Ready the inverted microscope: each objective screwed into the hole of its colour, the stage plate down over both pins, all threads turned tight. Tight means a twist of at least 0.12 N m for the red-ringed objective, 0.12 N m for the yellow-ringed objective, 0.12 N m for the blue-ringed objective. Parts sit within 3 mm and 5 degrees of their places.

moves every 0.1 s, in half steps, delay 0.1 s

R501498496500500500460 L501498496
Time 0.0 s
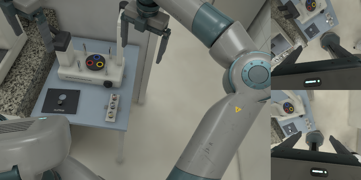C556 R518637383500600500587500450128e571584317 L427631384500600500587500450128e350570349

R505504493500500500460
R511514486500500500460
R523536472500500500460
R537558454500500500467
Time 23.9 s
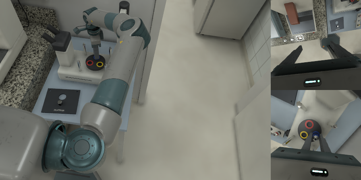C556 R464728460500600500475500597031e511628396 L342631392500600500599500486128e283570330

R501498498500352500500
R501498498502352501500
R503498497501352502500
R503500497501352502500
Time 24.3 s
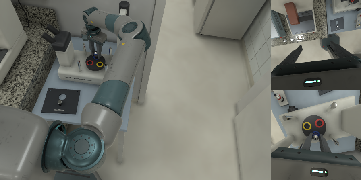C556 R464728460500600500407500538031e513631396 L342631392500600500599500486128e283570330

R501498498500350500500e499516502
R501498498502350499500
R499498498502350499500
R501498498500352500500
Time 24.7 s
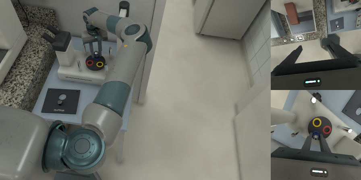C556 R464728460500600500410500457031e514634396 L342631392500600500599500486128e283570330

R501500498500352500500
R501498498500352500500
R501498498500352500500
R501498498500352500500
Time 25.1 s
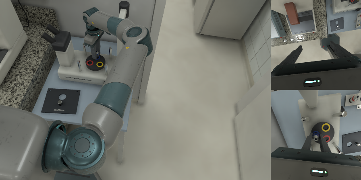C556 R464728460500600500471500404031e515636395 L342631392500600500599500486128e283570330

R501498498500352500500e498510501
R501498498500352500500
R501498498500350500500
R501498498500350500500
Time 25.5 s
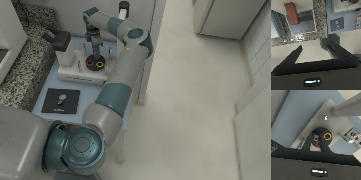C556 R464728460500600500551500414031e516638395 L342631392500600500599500486128e283570330

R501498498500350500500
R501498498500352500500
R501498498500360500500
R501500498500398500500
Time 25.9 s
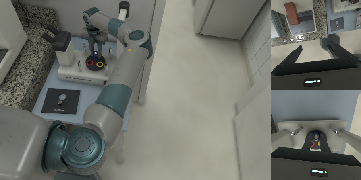C556 R464728460500600500596500471031e517640395 L342631392500600500599500486128e283570330

R501498498
R501498498502478499500
hold
hold
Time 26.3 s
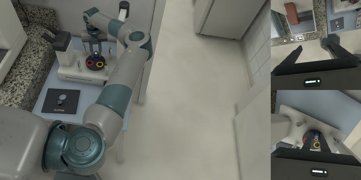C556 R464728460500600500599500515031e517641395 L342631392500600500599500486128e283570330

hold
R501498498500546500469e493496504
R501498498500592500500
R501498498500632500500
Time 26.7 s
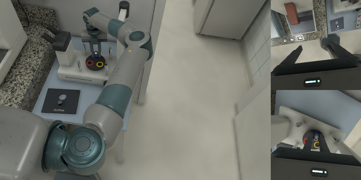C556 R464728460500600500599500512026e517641395 L342631392500600500599500486128e283570330

R499498498501644502500
R499498498501648502500e492490502
R499498498501648502500
R499498498501650502500
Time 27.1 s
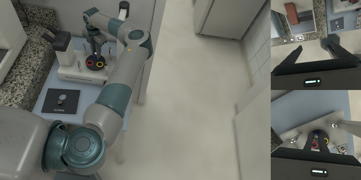C556 R465728460500600500580500440024e516640395 L342631392500600500599500486128e283570330

R499498498501650502500
R499498498501650502500
R499498498501648502500
R499498498501648502500e492488502
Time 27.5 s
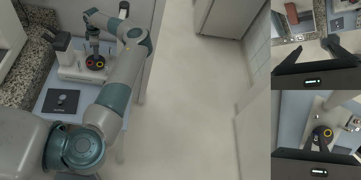C556 R465728460500600500509500400024e516638395 L342631392500600500599500486128e283570330

R499498498501648502500
R499498498502648501500
R499498498502648501500
R499498498502650501500
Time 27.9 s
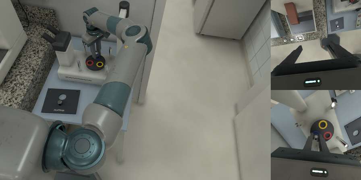C556 R465728460500600500426500433024e515635396 L342631392500600500599500486128e283570330

R499498498502650499500
R499498498502650499500
R499498498502648499500e486486504
R499498498502648499500
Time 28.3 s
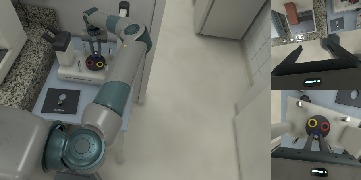C556 R465728460500600500400500500024e514633396 L342631392500600500599500486128e283570330

R499498498500648500500
R499498498500648500500
R499498498500648500500
R499498498500648500500e482480503
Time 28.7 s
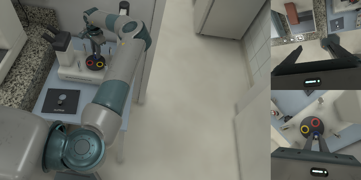C556 R465728460500600500432500574024e513631396 L342631392500600500599500486128e283570330

R499498498500650500500
R499498498500650500500
R499498498500634500510
R499498498500556500507
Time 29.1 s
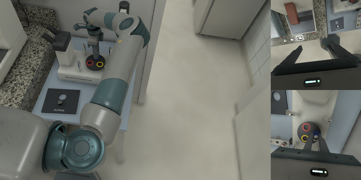C556 R465728460500600500519500598024e511627396 L342631392500600500599500486128e283570330

R501498498500466500500
R503498497500394500500
R505498497500364500500
R503498497500354500500
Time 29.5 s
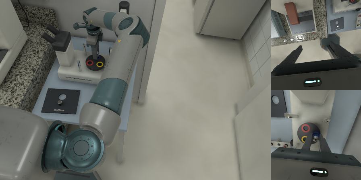C556 R464728460500600500515500599031e510627396 L341631392500600500599500486128e283570330

R501498498502352499500
R501498498502352499500
R501498498502352499500e504516501
R503498497500352500500
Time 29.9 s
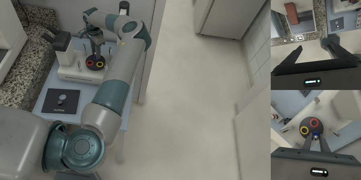C556 R464728460500600500430500572031e513631396 L342631392500600500599500486128e283570330

R501498498500350500500
R501500498500350500500
R501498498500352500500
R501498498500352500500
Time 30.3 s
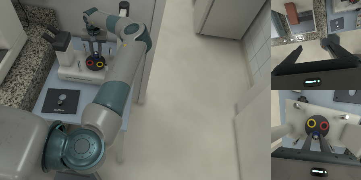C556 R464728460500600500400500497031e514633396 L342631392500600500599500486128e283570330

R501498498500352500500
R501498498500352500500
R501498498500352500500e503512497
R501498498500352500500
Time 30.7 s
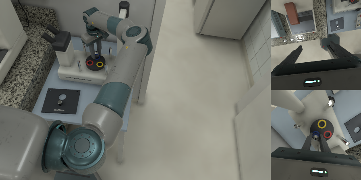C556 R464728460500600500435500424031e515636395 L342631392500600500599500486128e283570330

R501498498501350502500
R501498498501350502500
R501498498500350500500
R501500498500352500500
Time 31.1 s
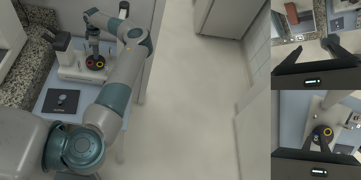C556 R464728460500600500502500400031e516638395 L342631392500600500599500486128e283570330

R501498498500352500500e496510501
R501498498500352500500
R501498498502352499500
R501498498502352499500
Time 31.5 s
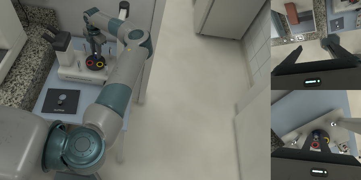C556 R464728460500600500582500442031e516639395 L342631392500600500599500486128e283570330

R501500498500366500469
R501498498500444500500
R499498498500532500500
R499498498500604500500e492492502 Le503500505
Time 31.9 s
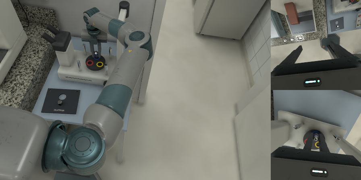C556 R465728460500600500600500500024e517641395 L342631392500600500599500486128e283570330

R499498498500636500500
R499498498500646500500
R501498498500648500500
R501498498500650500500
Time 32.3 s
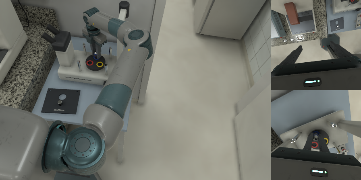C556 R465728460500600500574500432024e516639395 L342631392500600500599500486128e283570330

R501498498501650502500e493492504
R501498498501650502500
R501498498501648502500
R501498498501648502500
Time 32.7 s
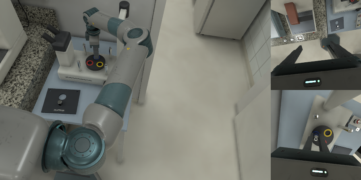C556 R465728460500600500499500400024e516638395 L342631392500600500599500486128e283570330

R499498498501648502500
R499498498500650500500e486488504
R499498498500650500500
R499498498501650502500
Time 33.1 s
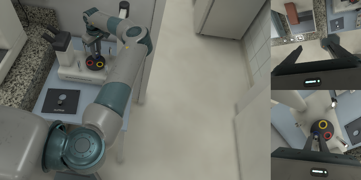C556 R465728460500600500426500433024e515636395 L342631392500600500599500486128e283570330

R501498498501648502500
R501498498500648500500
R501498498500648500500
R499498498500648500500e486484502
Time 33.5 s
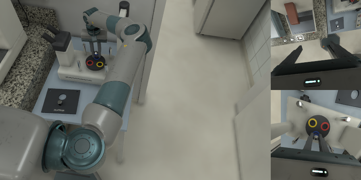C556 R465728460500600500400500500024e514634396 L342631392500600500599500486128e283570330

R499498498500648500500
R499498498500648500500
R499498498500650500500
R499498498500650500500
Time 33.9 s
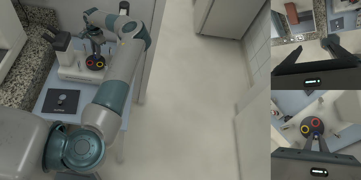C556 R465728460500600500440500580024e512631396 L342631392500600500599500486128e283570330

R499498498500650500500
R499498498500648500500
R499498498500640500500e480480503
R499498498500602500500
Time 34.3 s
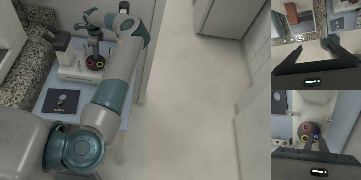C556 R465728460500600500509500600024e511628396 L342631392500600500599500486128e283570330

R499498498500558500500
hold
hold
hold
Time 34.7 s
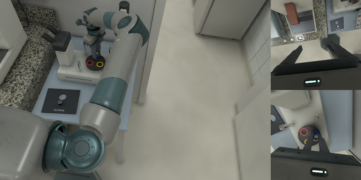C556 R465728460500600500552500585024e509625396 L342631392500600500599500486128e283570330

hold
R499498498500454500510
R499498498500408500507
R501498498500370500500
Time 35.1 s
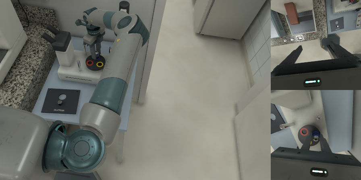C556 R464728460500600500543500590034e509625396 L342631392500600500599500486128e283570330

R503498497500356500500
R505498497502352499500
R503498497502352499500
R501500498502352499500
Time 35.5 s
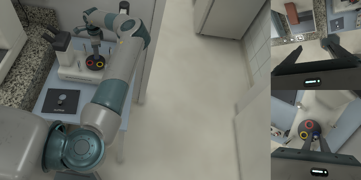C556 R464728460500600500466500594031e511629396 L342631392500600500599500486128e283570330

R502498499500354500500
R501498498500354500500
R501498498500354500500e502518501
R501498498500352500500
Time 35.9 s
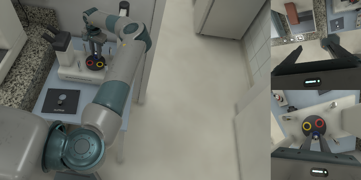C556 R464728460500600500408500539031e513632396 L342631392500600500599500486128e283570330

R501498498500352500500
R501498498500352500500
R501498498500352500500
R501498498500352500500
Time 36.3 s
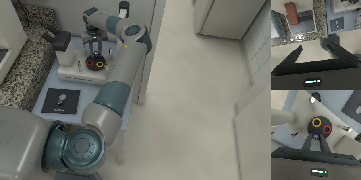C556 R464728460500600500409500459031e514635396 L342631392500600500599500486128e283570330

R501498498500352500500e500512500
R501498498500354500500
R501498498500354500500
R501498498500354500500
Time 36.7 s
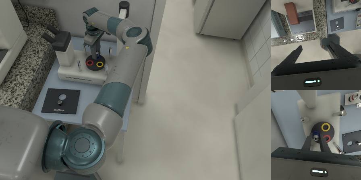C556 R464728460500600500459500409031e515637395 L342631392500600500599500486128e283570330

R501500498500352500500
R501500498500352500500
R501498498500352500500
R501498498500352500500
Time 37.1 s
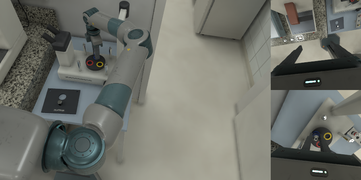C556 R464728460500600500548500413031e516639395 L342631392500600500599500486128e283570330

R501498498500368500469e496510501
R501498496500444500500
R499498498500532500500
R499498498500604500500
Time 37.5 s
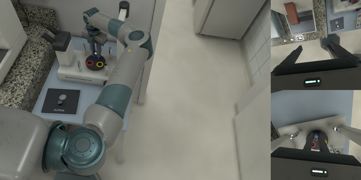C556 R465728460500600500589500455024e517640395 L342631392500600500599500486128e283570330

R499498498500634500500e490490503
R501498498501644502500
R501498498501646502500
R501498498501646502500
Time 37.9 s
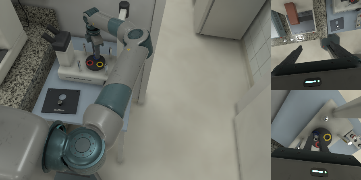C556 R465728460500600500537500407024e516639395 L342631392500600500599500486128e283570330

R501498498501648502500
R501498498501648502500
R501498498501646502500e492486502
R501498498501646502500
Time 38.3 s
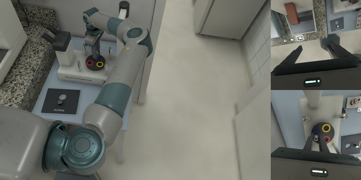C556 R465728460500600500457500410024e516637395 L342631392500600500599500486128e283570330

R501498498501646502500
R501498498501646502500
R501498498500646500500
R499498498500646500500
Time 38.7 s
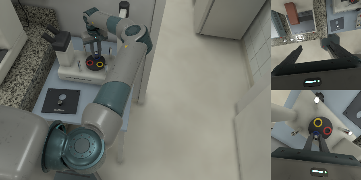C556 R465728460500600500405500469024e515635396 L342631392500600500599500486128e283570330

R499498498500646500500
R499498498500646500500
R499498498500646500500e486484502
R501498498502648499500
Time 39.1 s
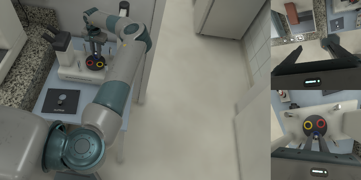C556 R465728460500600500412500548024e514633396 L342631392500600500599500486128e283570330

R501498498502648499500
R499498498500648500500
R499498498500646500500
R499498498500646500500
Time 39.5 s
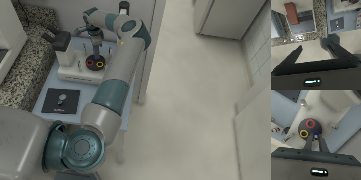C556 R465728460500600500476500597024e512630396 L342631392500600500599500486128e283570330

R499498498500638500500
R499498498500600500500
R499498498500558500500
hold
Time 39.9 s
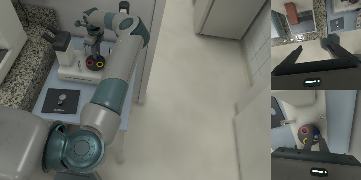C556 R464728460500600500543500590025e510627396 L342631392500600500599500486128e283570330

hold
hold
hold
R503498497500502500510
R503498497500502500507
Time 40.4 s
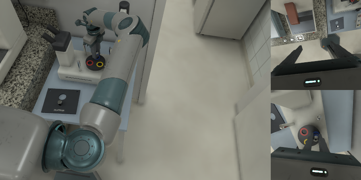C556 R464728460500600500548500588024e510627396 L342631392500600500599500486128e283570330

hold
R501498498
R501492498500488500500
R501484498500464500500
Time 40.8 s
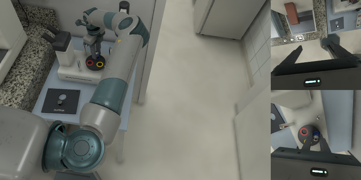C556 R465728460500600500549500587031e510627396 L342631392500600500599500486128e283570330

R501464498500430500500
R501438498500394500500e509480494
R502414493500370500500e517466487
R504398484500356500500e524458483
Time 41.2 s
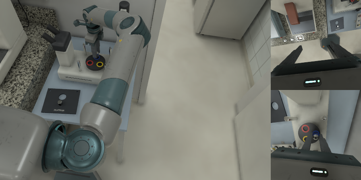C556 R465724460500600500520500598031e511625396 L342631392500600500599500486128e283570330

R511404464500350500500e543460476
R520426437500348500500e564468469
R529454407500348500512e582474460
R537478381500348500500e597484452
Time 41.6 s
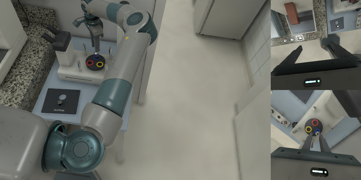C556 R465710457500600500451500587031e518618392 L342631392500600500599500486128e283570330

R541492365500348500500e605492443
R544500356498348501500e604500439
R544504354498348501500e601504436
R544508356498350501500e595510436
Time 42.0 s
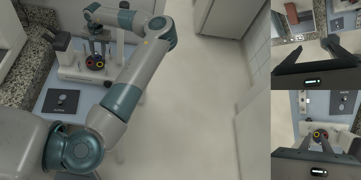C556 R472707436500600501400500510043e535615383 L342631392500600500599500486128e283570330

R543516356498350501500e590516435
R543528358498350499500e581524439
R542542361498348499500e575532441
R541556365498348499500e563542448
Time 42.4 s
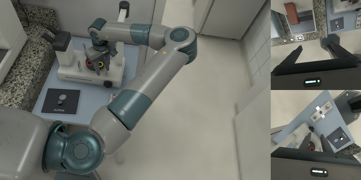C556 R478708416500600502420501440043e550617372 L342631392500600500599500486128e283570330

R539572374498348499500e559546451
R535584381498348499500e549554460
R532590394498348499500e537552469
R525586408498350499500e527550478
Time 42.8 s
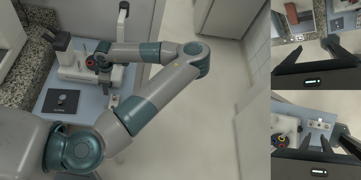C556 R485719393500600501503501400043e560624363 L342631391500600500599500486128e283570330

R522574426498350499500e519538485
R516558442498350501500e513524488
R510538460500360500500
R506524476500384500500e507522494
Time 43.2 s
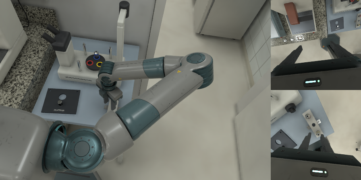C556 R489732380500600500577500436043e564631360 L342631392500600500599500486128e283570330

R504512484500418500500e505520495
R502506491500454500500e507520494
hold
hold
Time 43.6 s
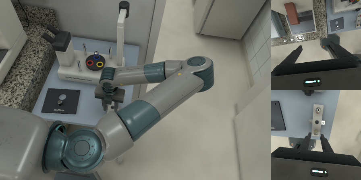C556 R490735377500600500599500485043e565633359 L342631392500600500599500486128e283570330

hold
hold
R501510498
R501524498
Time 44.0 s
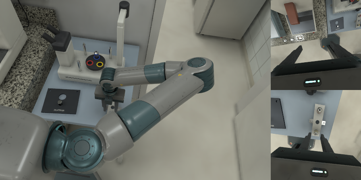C556 R490736377500600500599500488043e565634359 L342631392500600500599500486128e283570330

R501546498
R499562498
R499564498
R501556498
